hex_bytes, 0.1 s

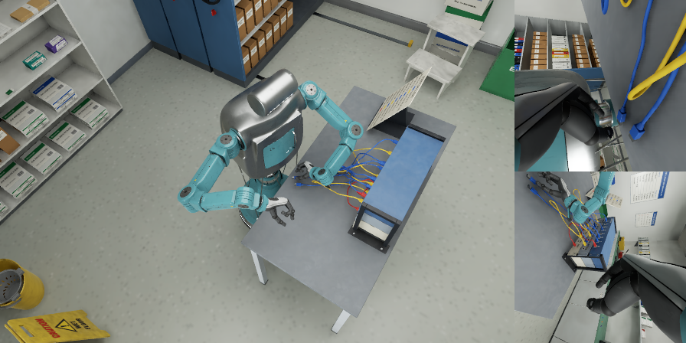R 6 1336 583, 41 76 -51, 79 -1 61, 14, tips 15 26 124, 15 68 126, 6 44 74. L 72 1675 996, -71 70 2, -3 0 -100, 14, tips 15 -26 124, 15 -68 125, 6 -43 75. Base. Camera 2526, -7 85 52, 100 9 0

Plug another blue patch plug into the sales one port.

800800800800800800DA18008008008008008008008008008437F9840800800800DA6800800800800800800800800800800800800
